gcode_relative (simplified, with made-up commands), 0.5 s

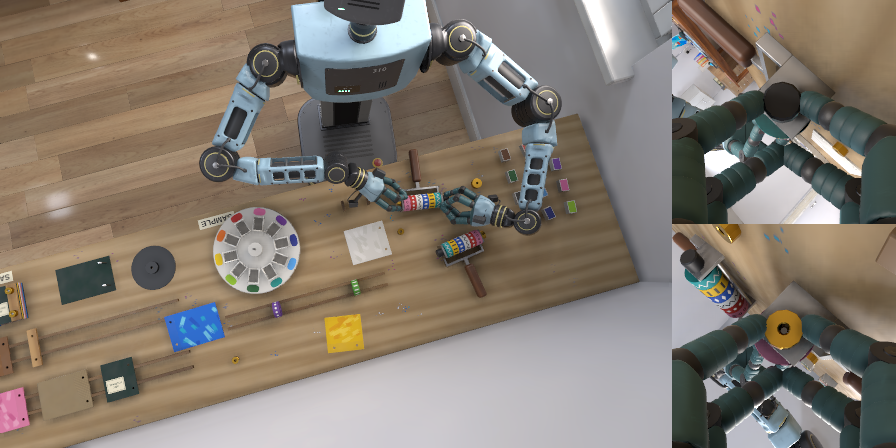R 420 78 44, 42 80 -43, -73 2 -68, 18, tips 19 -17 131, 19 17 131, -19 5 127, -19 -7 127. L 447 208 45, -43 -79 -44, 73 -2 -68, 17, tips 19 15 130, 19 -18 131, -19 -5 126, -19 5 126. Base. Camera 602 -139 1164, -12 2 -99, 13 99 0

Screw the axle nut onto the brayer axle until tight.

T1 G91 G1 X8.3 Y-0.1 Z3.3 A1.0 B27.9 C0.1 S2.7
T1 M100 (thumb) -0.2 -0.1 -0.5
T1 M100 (index) 0.0 0.6 -0.4
T1 M100 (middle) 0.0 -0.1 0.0
T1 M100 (ring) 0.0 -0.1 -0.1
T2 G91 G1 X-8.4 Y0.2 Z3.3 A-1.3 B-27.9 C0.2 S2.4
T2 M100 (thumb) 0.1 3.1 2.6
T2 M100 (index) 0.0 -5.1 4.6
T2 M100 (middle) 0.0 -4.2 3.2
T2 M100 (ring) 0.0 4.2 3.2
